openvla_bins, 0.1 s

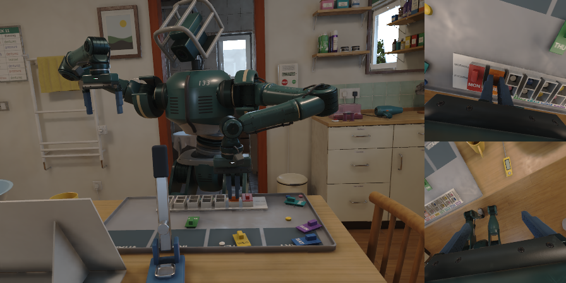R -366 -105 1042, 5 98 19, -95 -1 30, 110. L 65 162 944, 5 98 20, -100 4 7, 11. Base. Camera 1191, -5 -98 -19

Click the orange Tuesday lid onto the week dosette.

128 128 128 128 128 128 255 128 126 128 128 128 128 0 128 128 128
